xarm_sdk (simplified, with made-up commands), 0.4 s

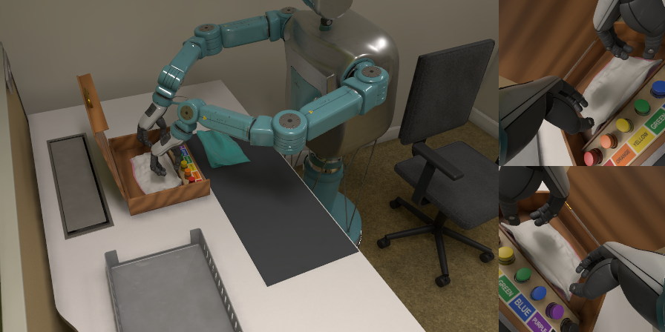R 672 -72 79, -13 -4 -99, 98 15 -13, 24, tips 15 27 124, 21 66 125, 4 66 125. L 672 76 79, -13 5 -99, -98 16 13, 24, tips 15 -27 124, 21 -66 125, 4 -66 125. Base. Camera 918 1064 955, -36 -67 -65, -90 43 5
right.set_servo_cartesian([671.8, -72.4, 79.0, -172.5, 0.9, 99.0])
right.set_gripper_position(212)
right.move_thumb(15.1, 27.4, 124.4)
right.move_index(21.1, 66.5, 125.5)
right.move_middle(3.7, 66.1, 125.2)
left.set_servo_cartesian([671.8, 76.0, 79.1, 172.4, 1.4, -99.3])
left.set_gripper_position(214)
left.move_thumb(15.0, -26.9, 124.2)
left.move_index(21.0, -66.2, 125.5)
left.move_middle(4.0, -66.0, 125.2)
base.move(0.0, 0.0, 0.0)

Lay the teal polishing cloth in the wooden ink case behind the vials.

right.set_servo_cartesian([665.7, -75.4, 115.5, -177.0, 0.9, 98.9])
right.set_gripper_position(210)
right.move_thumb(15.1, 27.5, 124.4)
right.move_index(21.1, 67.1, 125.6)
right.move_middle(3.7, 66.0, 125.3)
left.set_servo_cartesian([665.5, 73.3, 115.2, 177.0, 1.5, -99.2])
left.set_gripper_position(217)
left.move_thumb(14.9, -27.1, 124.2)
left.move_index(21.0, -66.9, 125.4)
left.move_middle(4.0, -65.9, 125.2)
base.move(-0.1, 0.2, 0.0)
